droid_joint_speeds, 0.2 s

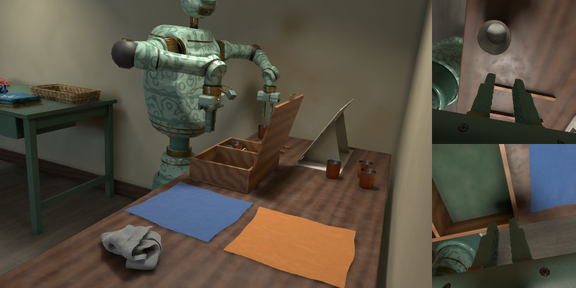R joints 109 87 -112 129 118 -100 75, 327 -380 204, -1 2 -100, -4 -100 -2, 16. L joints 99 73 -116 129 -128 86 121, 339 319 140, 0 0 -100, 100 -3 0, 25. Torso joints 386. Base. Camera 846 -1551 516, -37 89 -28, 91 40 7

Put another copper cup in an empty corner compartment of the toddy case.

[0.00, 0.00, 0.00, -0.01, 0.00, 0.00, -0.01, 0.86, -0.03, 0.36, -0.02, -0.20, 0.03, -0.06, -0.52, 0.77, 0.000, 0.000, 0.000, 0.00]
